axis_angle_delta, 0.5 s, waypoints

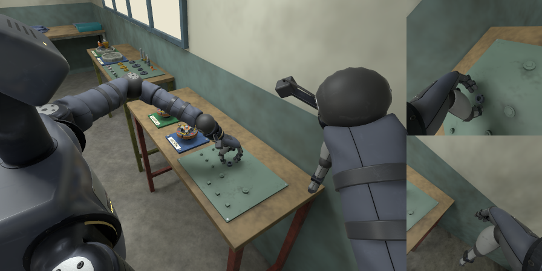R 505 -275 355, 0 0 -100, 100 0 0, 96, tips 15 -12 123, 21 106 124, 4 106 125, -13 107 122, -28 104 102. L 610 127 27, 0 0 -100, -96 29 0, 39, tips 15 -20 124, 23 -74 125, 6 -74 125, -10 -40 66, -22 -39 59. Base. Camera 131 -389 672, 45 67 -60, 83 -56 0

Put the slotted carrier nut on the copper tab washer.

right position: 0.0 0.0 0.1
left position: 0.1 -0.1 -1.1; rotation: -0.68 -0.45 0.59 0.1; thumb: 0.0 0.0 0.0; index: 0.0 0.0 0.0; middle: 0.0 0.0 0.1; ring: 0.0 0.0 0.0; little: 0.0 0.0 -0.1
base: 0.0 0.0 0.0
